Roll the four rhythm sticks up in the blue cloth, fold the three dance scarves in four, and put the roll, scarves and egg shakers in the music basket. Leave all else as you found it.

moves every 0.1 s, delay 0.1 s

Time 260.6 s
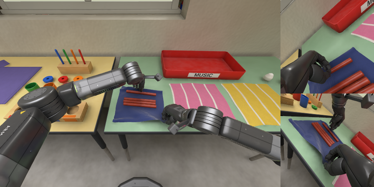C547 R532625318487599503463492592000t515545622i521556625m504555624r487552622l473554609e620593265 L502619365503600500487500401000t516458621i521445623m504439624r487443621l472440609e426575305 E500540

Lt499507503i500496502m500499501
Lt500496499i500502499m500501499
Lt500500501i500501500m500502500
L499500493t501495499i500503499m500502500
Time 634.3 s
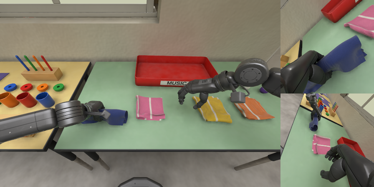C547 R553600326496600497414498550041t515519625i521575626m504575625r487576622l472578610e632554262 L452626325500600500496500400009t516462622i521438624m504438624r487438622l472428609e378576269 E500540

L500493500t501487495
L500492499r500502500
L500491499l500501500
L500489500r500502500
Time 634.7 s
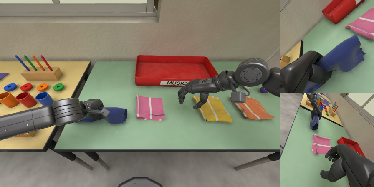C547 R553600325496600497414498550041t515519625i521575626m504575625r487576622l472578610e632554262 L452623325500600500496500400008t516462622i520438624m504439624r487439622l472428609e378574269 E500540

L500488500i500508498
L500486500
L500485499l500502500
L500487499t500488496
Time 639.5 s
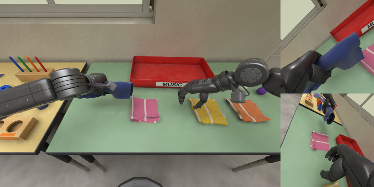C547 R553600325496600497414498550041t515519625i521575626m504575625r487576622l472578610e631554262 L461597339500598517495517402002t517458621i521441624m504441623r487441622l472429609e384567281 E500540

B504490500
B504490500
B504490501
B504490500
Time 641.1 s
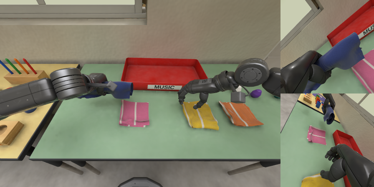C547 R553600325496600497414498550041t515519625i521575626m504575625r487576622l472578610e631554262 L461597339500598517495517402002t517458621i521441624m504441623r487441622l472429609e385567281 E500540

B501499500
hold
B501498500
B501497500
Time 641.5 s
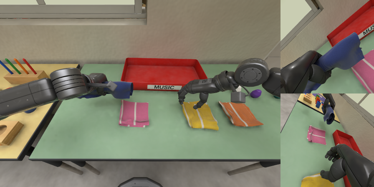C547 R553600325496600497414498550041t515519625i521575626m504575625r487576622l472578610e631554262 L461597339500598517495517402002t517458621i521441624m504441623r487441622l472429609e385567281 E500540

B502496500
B502495500
L500500500 B503494500
B503493500
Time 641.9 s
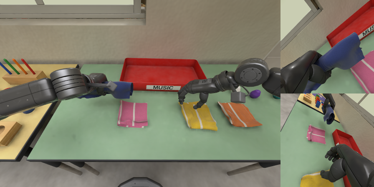C547 R553600325496600497414498550041t515519625i521575626m504575625r487576622l472578610e631554262 L461597339500598517495517402002t517458621i521441624m504441623r487441622l472429609e385567281 E500540

B503492500
B503492501
B504492501
B504491500
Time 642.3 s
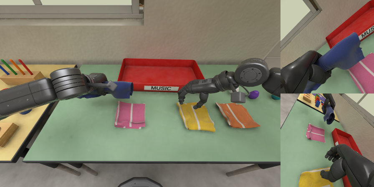C547 R553600326496600497414498550041t515519625i521575626m504575625r487576622l472578610e632554262 L461596339500598518495518402002t517458621i521441624m504441623r487441622l472429609e385567282 E500540

B504490500
B504490500
B504490500
B504490500
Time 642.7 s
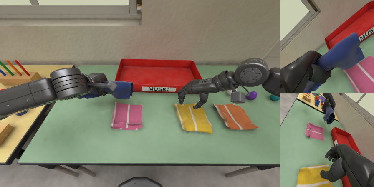C547 R553600326496600497414498550041t515519625i521575626m504575625r487576622l472578610e632554262 L461596339500598518495518402002t517458621i521441624m504441623r487441622l472429609e385567281 E500540

B505491500
B505491500
B504491500
B503491500
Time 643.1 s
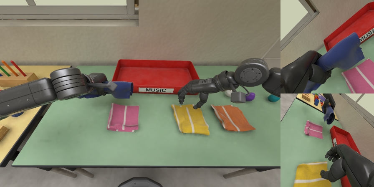C547 R553600325496600497414498550041t515519625i521575626m504575625r487576622l472578610e631554262 L461597339500598517495517402002t517458621i521441624m504441623r487441622l472429609e385567281 E500540

B503492500
B503492500
B503493500
B503494500
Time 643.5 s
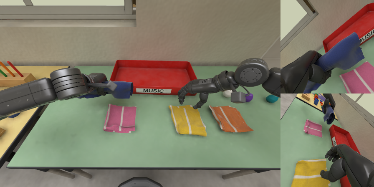C547 R553600326496600497414498550041t515519625i521575626m504575625r487576622l472578610e632554262 L461597339500598518495518402002t517458621i521441624m504441623r487441622l472429609e385567281 E500540

B503494500
B502495500
B501496500
B501498500
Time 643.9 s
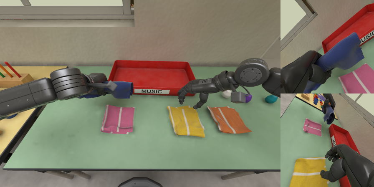C547 R553600325496600497414498550041t515519625i521575626m504575625r487576622l472578610e631554262 L461597339500598517495517402002t517458621i521441624m504441623r487441622l472429609e385567281 E500540

B501499500
hold
B501499500
B501497500
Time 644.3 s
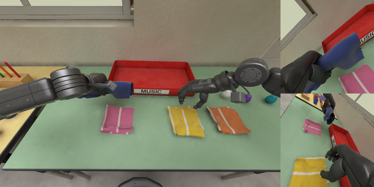C547 R553600325496600497414498550041t515519625i521575626m504575625r487576622l472578610e632554262 L461597339500598517495517402002t517458621i521441624m504441623r487441622l472429609e385567281 E500540

B501496500
B502495500
B503493500
B504492501
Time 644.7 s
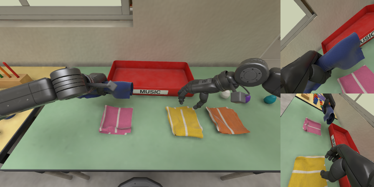C547 R553600326496600497414498550041t515519625i521575626m504575625r487576622l472578610e632554262 L461596339501598518495518402002t517458621i521441624m504441623r487441622l472429609e385567282 E500540

B504491501
B504491500
B504491500
B504491500
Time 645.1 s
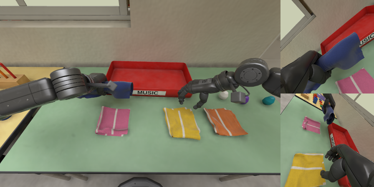C547 R553600326496600497414498550041t515519625i521575626m504575625r487576622l472578610e631554262 L461596339500598518495518402002t517458621i521441624m504441623r487441622l472429609e384567281 E500540

B504491500
B503492500
B503493500
B502494500
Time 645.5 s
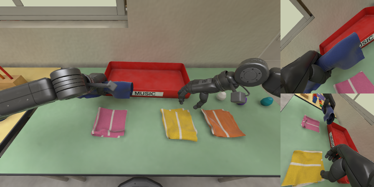C547 R553600325496600497414498550041t515519625i521575626m504575625r487576622l472578610e631554262 L461597339500598517495517402002t517458621i521441624m504441623r487441622l472429609e384567281 E500540

B502495500
hold
B501499500
hold
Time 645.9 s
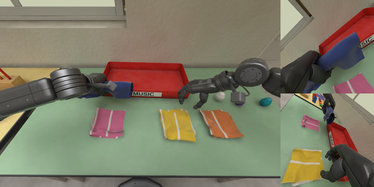C547 R553600325495600497414498550041t515519625i521575626m504575625r487576622l472578610e631554262 L461596339500598517495517402002t517458621i521441624m504441623r487441622l472429609e385567281 E500540

hold
hold
hold
L505500507501500500500
L511500515502500500500
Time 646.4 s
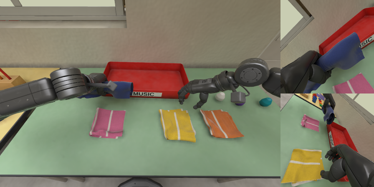C547 R553600326496600497414498550041t515519625i521575626m504575625r487576622l472578610e632554262 L461596340500598518496518402002t517458621i521441624m504441623r487441622l472429609e386567282 E500540

L516500522503500500500
L518500526503500500500
L520500530504499500500
L520500533505499500500
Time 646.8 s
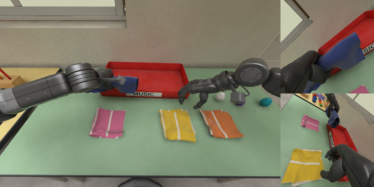C547 R553600326496600497414498550041t515519625i521575626m504575625r487576622l472578610e632554262 L467596349500598521496521402002t517458621i521441624m504441623r487441622l472429609e391568287 E500540

L520500534505500499500e523501517
L519500535505500499500e522500516
L517500535505500500500e522500515
L515501535505500500500e522502513
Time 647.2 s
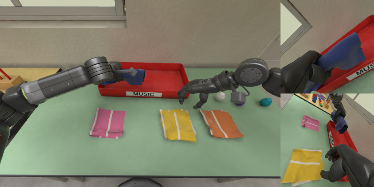C547 R553600325496600497414498550041t515519625i521575626m504575625r487576622l472578610e632553262 L475596364501596527496527404002t517458621i521441624m504441623r487441622l472429609e400569295 E500540

L513500535505499499500e522500512
L511499535505499499500
L509499536505500500500
L508500537504500500500
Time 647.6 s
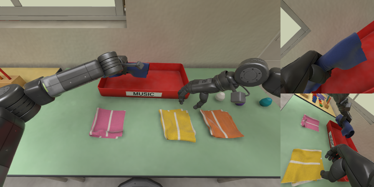C547 R553600326496600497414498550041t515519625i521575626m504575625r487576622l472578610e632554262 L481597379501595532497532405002t517458621i521441624m504441623r487441622l472429609e410569300 E500540

L507502539504500499500
L506504541504500499500
L505507541504500500500
L505508541505500500500e529499509
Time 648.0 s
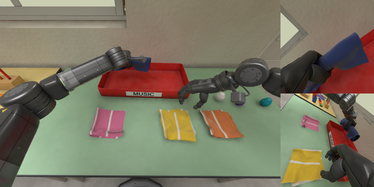C547 R553600325496600497414498550041t515519625i521575626m504575625r487576622l472578610e632554262 L484598395501593536497536407002t517458621i521442624m504441623r487441622l472429609e419570304 E500540

L504510538505500500500
L502511533505500499500
L501515526
L500518522
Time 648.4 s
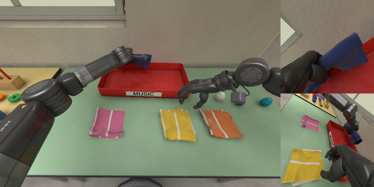C547 R553600325496600497414498550041t515519625i521575626m504575625r487576622l472578610e631553262 L485602410501591541497541409002t517458621i521442624m504441623r487441622l472429609e431570307 E500540

L499520517
L499522513
L499520508
L499516505
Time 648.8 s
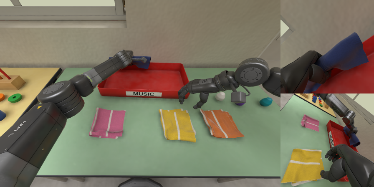C547 R553600325496600497414498550041t515519625i521575626m504575625r487576622l472578610e631553262 L485610417502591542497542409002t517458621i521442624m504441623r487441622l472429609e441572307 E500540

L499508502
L499503500
hold
hold
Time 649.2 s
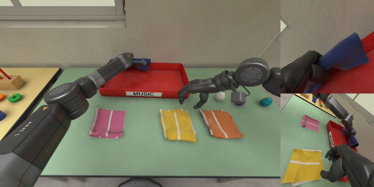C547 R553600325496600497414498550041t515519625i521575626m504575625r487576622l472578610e632553262 L485614418502591542497542409002t517458621i521442624m504441623r487441622l472429609e444574307 E500540

hold
hold
hold
hold
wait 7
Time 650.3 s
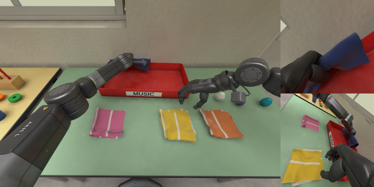C547 R553600325496600497414498550041t515519625i521575626m504575625r487576622l472578610e632553262 L485614418502591542497542409002t517458621i521442624m504441623r487441622l472429609e444574307 E500540

L499502500
L499504501
L500506501
L500506501
L500506501
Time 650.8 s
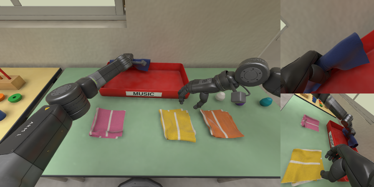C547 R553600325496600497414498550041t515519625i521575626m504575625r487576622l472578610e632553262 L485615419502591542497542409002t517458621i521442624m504441623r487441622l472429609e446574307 E500540

L499506501
L499506501
L499506500501500501500
L499506499
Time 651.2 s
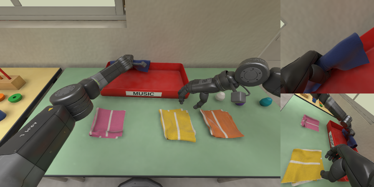C547 R553600325496600497414498550041t515519625i521575626m504575625r487576622l472578610e631553262 L485618419502591542497542409001t517458621i521442624m504443623r487441622l472430609e448575307 E500540

L499507499500500500500
L499506499
L500506498
L499506497
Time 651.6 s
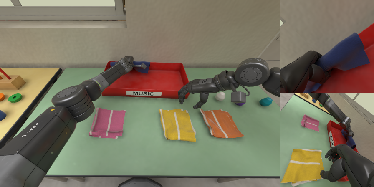C547 R553600325496600497414498550041t515519625i521575626m504575625r487576622l472578610e631553262 L485620419501590543497543410001t517458621i521442624m504442623r487441622l472430609e449577307 E500540

L499505496
L499504495
L500504495
L500505495
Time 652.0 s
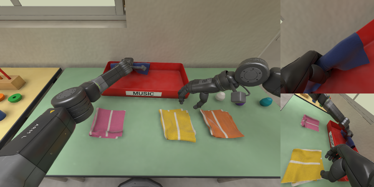C547 R553600325496600497414498550041t515519625i521575626m504575625r487576622l472578610e631553262 L485623418501590543497543410002t517458621i521442624m504441623r487441622l472430609e447578306 E500540

L500505495501500500500
L499504495
L499503494
L499503495e494500499
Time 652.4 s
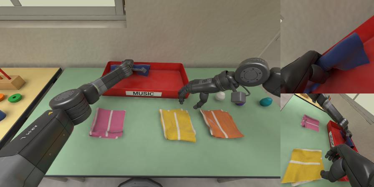C547 R553600325496600497414498550041t515519625i521575626m504575625r487576622l472578610e632553262 L485624416501590543497543410002t517458621i521442624m504441623r487441622l472430609e444580306 E500540

L500502496501500500500e496499500
L499501497
hold
hold
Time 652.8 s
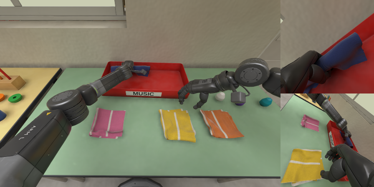C547 R553600325496600497414498550041t515519625i521575626m504575625r487576622l472578610e631554262 L485625415501590544497544410002t517458621i521442624m504441623r487441622l472430609e443580306 E500540

hold
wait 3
L500499498
hold
L499499499
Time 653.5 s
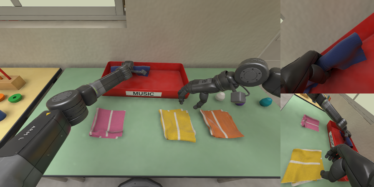C547 R553600325496600497414498550041t515519625i521575626m504575625r487576622l472578610e631554262 L485626415501590544497544410002t517458621i521442624m504441623r487441622l472430609e442580305 E500540

hold
hold
hold
hold
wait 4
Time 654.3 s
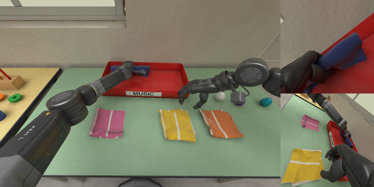C547 R553600325496600497414498550041t515519625i521575626m504575625r487576622l472578610e631554262 L485625415501590544497544410002t517458621i521442624m504441623r487441622l472430609e442580305 E500540

hold
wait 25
Lt500492497i499505499
Lt500493498i499504499
L500499498499500499500t500498500i500502500m500498501r500500499l500502500
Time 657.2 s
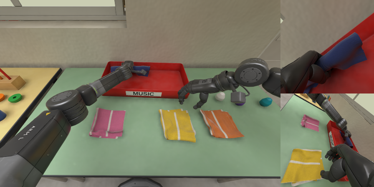C547 R553600325496600497414498550041t515519625i521575626m504575625r487576622l472578610e631554262 L485625415501590544497544410002t516458621i521441624m504441623r487441622l472430609e442580305 E500540

Lt499506502i500497501m500496502r500496499
L499499498499500500500t499513503i500493502m500493502r500492500
L499499498499500500500i500494501m500496501r500495500l501503500
Lt499515502i500493501m500495501r500494500l501499500
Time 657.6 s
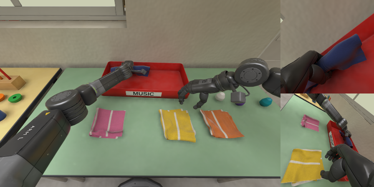C547 R553600325496600497414498550041t515519625i521575626m504575625r487576622l472578610e631554262 L485625415501590543497543410013t516464623i521437625m504436625r487436622l472431609e442580306 E500540

L500500498499500500500t499512501i500498500m500499500r500499500l501500500
L500500498499500500500t499517501i500495500m500495500r500495500l500495500
L500500498498500500500i500499500m500498500r500499500l499498500
Lt499519501i500495500m500494500r500494500l499494500
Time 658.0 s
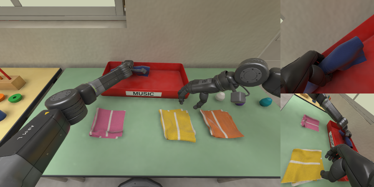C547 R553600325496600497414498550041t515519625i521575626m504575625r487576622l472578610e631554262 L485624415501591542497542409025t515472623i521432625m504432626r487432622l473429609e442579306 E500540

L499501497t499516501i500498500m500498500r500497500l500497500
L499501497499500500500t499519501i500495500m500495500r500494500l500494500
L499501497498500500500m500498500r500497500l500497500
L499501498498500500500t500519500i500494500m500494500r500494500l500495500
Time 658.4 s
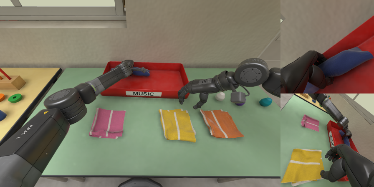C547 R553600326496600497414498550041t515519625i521575626m504575625r487576622l472578610e631554262 L485623414502592540497540408040t515481624i521426626m504427626r487426622l472423609e442579306 E500540

L499502498498500500500i500498500m500497500r500498500l500498500
L499502498497500500500t500520499i500494500m500493500r500494500l500495500
L499502498497500500500m500496500l500496500
L500502499497500501500t499519499i500492500m500493500r500492500l500493500
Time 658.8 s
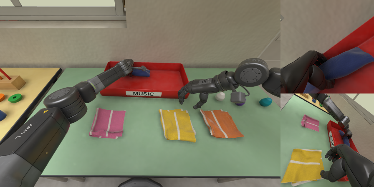C547 R553600326496600497414498550041t515519625i521575626m504575625r487576622l472578610e631554262 L485622414502593537497537407056t515492624i521421626m504420626r487420622l472419609e442577306 E500540

L500503499497500501500t499517498i500494500m500494500r500494500l500493500
L499503498497500500500t499518498i500493500m500493500r500493500l500493500
L498503498497500500500t500517497i500494499m500494499r500494500l501498500
L498503499497500500500t500516497i500494500m500493500r500494500l501497499
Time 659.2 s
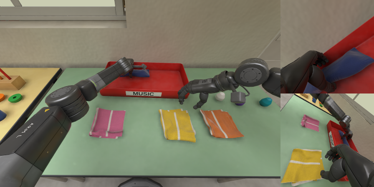C547 R553600326496600497414498550041t515519625i521575626m504575625r487576622l472578610e631554262 L485622414502594534497534406071t515500624i521414626m504414626r487413622l472410609e444576307 E500540

L499502499497500500500t500515497i500494500m500490500r501494500l500495498
L499502499497500500500t500512497i500494500m500488499r501494500l499493498
L499501500497500500500t500506499m500487499
L499499500i500495500m500485499r500495500l500495498
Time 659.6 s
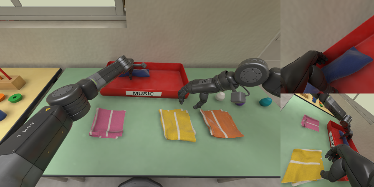C547 R553600326496600497414498550041t515519625i521575626m504575625r487576622l472578610e631554262 L485623413502596529497529404094t515515621i521406625m504407625r488405622l472405607e446575307 E500540

L499498500499500501500t501498501m500486499
Lt500491503
Lt500490503m499493499
Lt500491502m499496499
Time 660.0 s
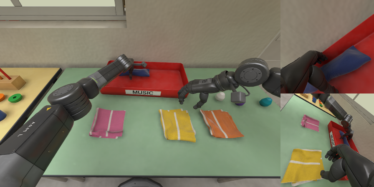C547 R553600325496600497414498550041t515519625i521575626m504575625r487576622l472578610e631554262 L485622413501596528497528404096t515511623i521402625m504397625r488402622l472401605e446575307 E500540

Lm499497499
Lm500499499
Lm500499500
L498497499m499500500
L499494497499499500500m500501500
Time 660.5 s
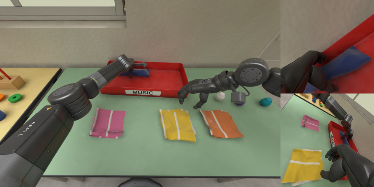C547 R553600325496600497414498550041t515519625i521575626m504575625r487576622l472578610e631554262 L485622413501596528497528404089t515504624i521402625m504398625r488402622l472401605e446574307 E500540

L499490495
L500487494t500499500i500501500l500501500
L498481493500501500500t500497501m500501501r500501500l500501501
L498476492500502499500t500493501i500503501m500503501r500503500l500502501
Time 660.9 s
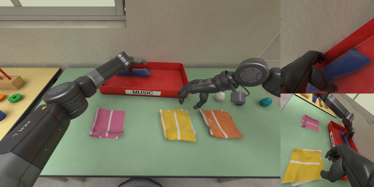C547 R553600325496600497414498550041t515519625i521575626m504575625r487576622l472578610e631554262 L485618412501596527497527404088t515504624i521402626m504399625r488402622l473402606e444573307 E500540

L497471490500503499500t500498500i500503500m500505501r500502500l500499500
L496468489500504500500t500499500i500503500m500505500r500503500l500501501e478486500
L495471487500507501500t500500499m500505500r500503500l500503501e476486499
L494479485499510501500i500498500m500499500r500504500l500504502
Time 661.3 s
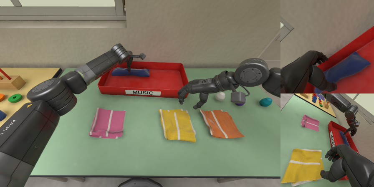C547 R553600326495600497414498550041t515519625i521575626m504575625r487576622l472578610e631554262 L484606408502596528493528404080t515500625i521406626m504404625r488405622l473403606e435570308 E500540

L492487481498513502500t500493500i500502500m500501500r500504500l500504502
L490490477499516503500t500497500m500503500r500502500
L491494480499513502500r500501500
Li500499500m500500499
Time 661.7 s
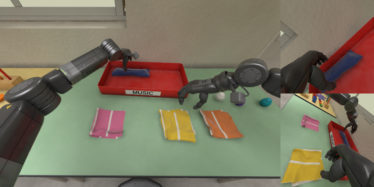C547 R553600326495600497414498550041t515519625i521575626m504575625r487576622l472578610e631554262 L481600401504596526474526407074t515496624i521408626m504406625r488409622l473407608e424567306 E500540

Lt500492500i500503500m500501500
Lt500501500i500502500m500502500
hold
L497499495500502500500t500502500i500501500m500503500r500503500l500502501
